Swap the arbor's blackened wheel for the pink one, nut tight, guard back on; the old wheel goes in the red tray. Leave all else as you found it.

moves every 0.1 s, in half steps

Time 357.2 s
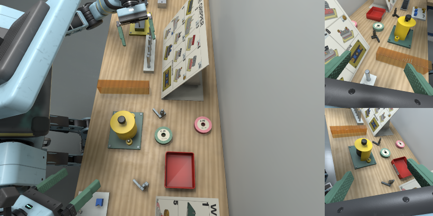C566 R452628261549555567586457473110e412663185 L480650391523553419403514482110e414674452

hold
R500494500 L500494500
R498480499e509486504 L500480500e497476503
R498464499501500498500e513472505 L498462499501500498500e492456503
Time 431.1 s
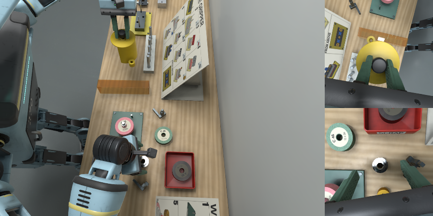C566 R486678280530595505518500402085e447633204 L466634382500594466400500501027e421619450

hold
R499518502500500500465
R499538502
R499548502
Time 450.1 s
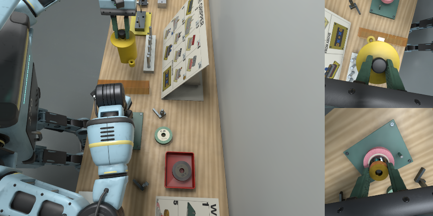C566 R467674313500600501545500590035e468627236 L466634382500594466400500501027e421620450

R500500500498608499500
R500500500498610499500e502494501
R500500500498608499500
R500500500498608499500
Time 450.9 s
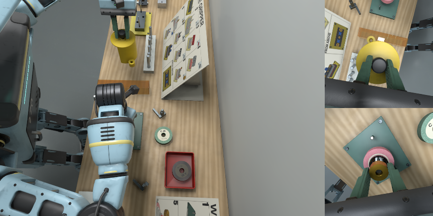C566 R467674313500600500586501448035e468627236 L466634382500594466400500501027e421620450

R500500500498608499500
R500500500499608497500
R500500500499608497500
R500500500498610499500e501494498
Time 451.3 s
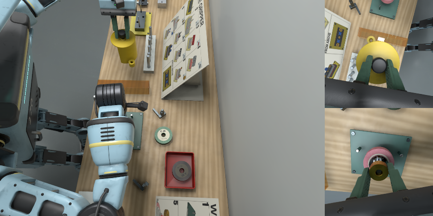C566 R467674313500600501520501402035e468628236 L466634382500594466400500501027e421620450

R500500500498608499500
R500500500498608499500
R501500498498608499500
R501500498498610499500
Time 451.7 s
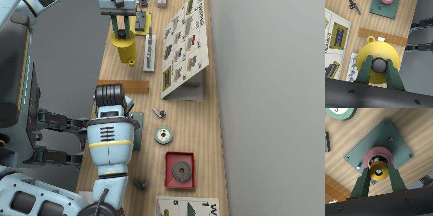C566 R467674313500600501441501419035e468627236 L466634382500594466400500501027e421620450

R501500498498610499500
R500500500498600499500e501492503
R500500500498562499500
hold
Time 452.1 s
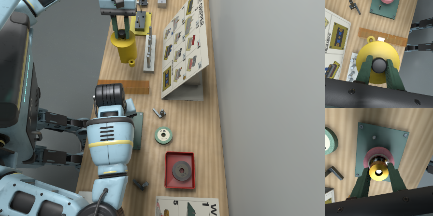C566 R467674313500600501406500466035e468627236 L466634382500594466400500501027e421619450

hold
hold
R501500498500454500510
R501500498499408502509
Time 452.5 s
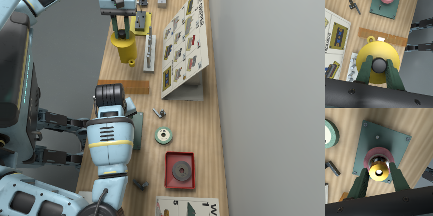C566 R467674313500600501417500445045e468627236 L466634382500594466400500501027e421620450

R500500500499392502500
R499500502500392500500
R500500500500392500500
R500500500500392500500e500494500
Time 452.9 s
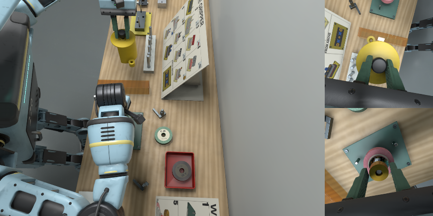C566 R467674313500600500484500401044e468628236 L466634382500594466400500501027e421620450

R500500500500392500500
R498498499500392500500
R498500499500390500500
R500500500500390500500
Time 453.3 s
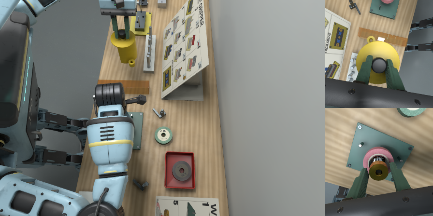C566 R467674313500600500562500422044e468627236 L466634382500594466400500501027e421619450

R500500500499392502500
R500500500501392503500e500496500
R500500500502392501500
R500500500500392500500
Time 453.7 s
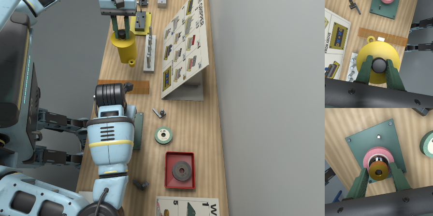C566 R467674313500600500600500493044e468627236 L466634382500594466400500501027e421620450

R500500500500392500500
R500500500500392500500
R500500500499392502500e501496498
R500500500499392502500
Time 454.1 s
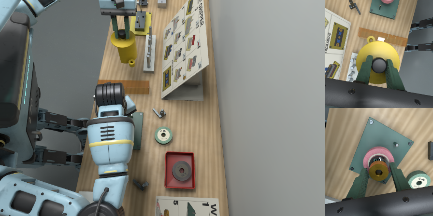C566 R467674313500600500573500569044e468627236 L466634382500594466400500501027e421620450

R500500500500392500500
R500500500502392501500
R500500500499392502500
R500500500499392502500e500494500
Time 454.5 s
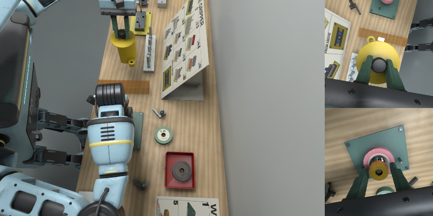C566 R467674313500600500499500600044e468628236 L466634382500594466400500501027e421620450

R500500500500392500500
R500498500500392500500
R498500499499392502500
R500500500499392502500
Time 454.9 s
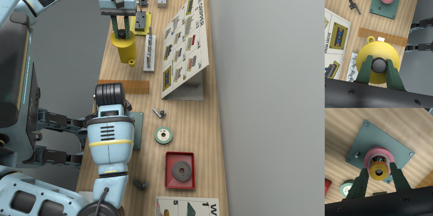C566 R467674313500600500425500566044e468628236 L466634382500594466400500501027e421619450

R500500500502392501500
R500500500502400501500e500496496
R500500500500438500500
R500500500500478500500
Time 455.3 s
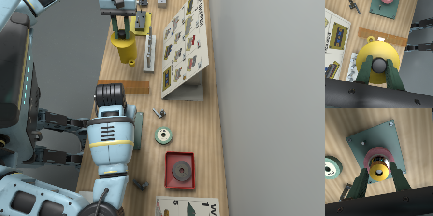C566 R467674313500600500401500514044e468627236 L466634382500594466400500501027e421620450

hold
hold
R500500500498548499460
R500500500498592499460
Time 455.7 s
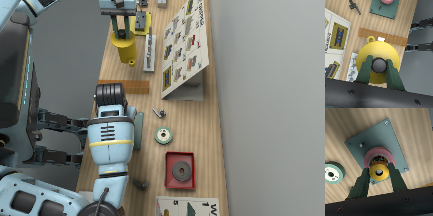C566 R467674313500600500407500537035e468627236 L466634382500594466400500501027e421620450

R500500500501608498463
R501500498501608498500
R500500500500608500500e500494500
R500500500500610500500
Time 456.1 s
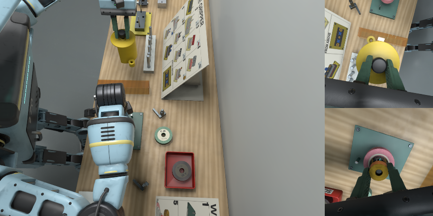C566 R467674313499600500464500593034e468628236 L466634382500594466400500501027e421620450

R500500500499610497500
R500500500498608499500
R500500500498608499500
R500500500498608499500
